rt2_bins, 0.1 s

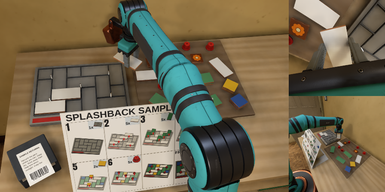R 821 -7 97, 2 -1 -100, -60 80 -2, 49. Base. Camera 111 231 884, 54 -24 -81, -32 -95 6

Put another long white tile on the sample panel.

0 128 150 128 128 128 151 161 128 128 128
